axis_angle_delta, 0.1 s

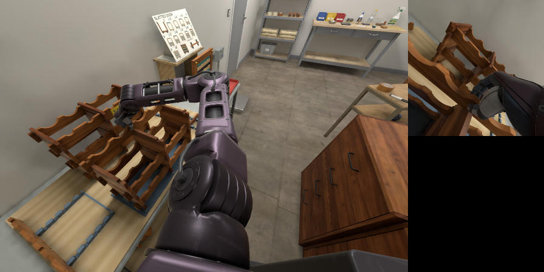R 459 -474 1098, 1 -6 -100, 96 -29 3, 11, tips 11 27 104, 20 51 105, 6 51 104, -8 36 47, -17 31 48. Base. Head -80 47. Camera 64 -83 1528, 12 -67 -73, -99 -17 0

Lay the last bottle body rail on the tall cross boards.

position: 0.0 0.0 0.0; gripper: 2.3; thumb: -0.1 -0.8 0.0; index: 0.0 0.5 0.0; middle: 0.0 0.5 0.0; ring: 0.0 0.0 0.0; little: 0.0 -0.1 0.1
base: 0.0 0.0 0.0
